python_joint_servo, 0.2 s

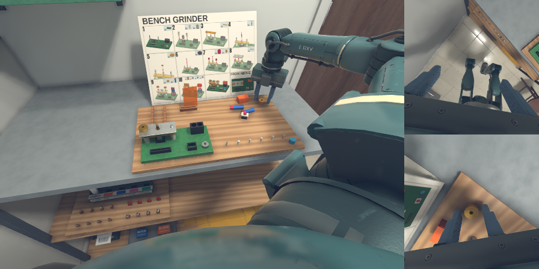R joints 99 83 -109 73 -86 80 -120, 392 -609 34, 0 0 -100, -94 -33 0, 38. L joints 146 40 -114 101 133 -98 55, 376 179 339, 0 0 -100, 0 -100 0, 110. Torso joints 335. Base. Head -40 46. Camera 91 -52 444, 53 -45 -72, -65 -76 0
right.servo_j([1.721, 1.454, -1.904, 1.278, -1.503, 1.400, -2.092])
right.gripper.move(0.038)
left.servo_j([2.556, 0.695, -1.989, 1.767, 2.326, -1.703, 0.962])
left.gripper.move(0.110)
torso.move(0.335)
base.move(0.000, 0.000, 0.000)
head.move(-0.702, 0.800)

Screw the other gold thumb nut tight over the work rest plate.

right.servo_j([1.709, 1.451, -1.908, 1.275, -1.498, 1.385, -2.092])
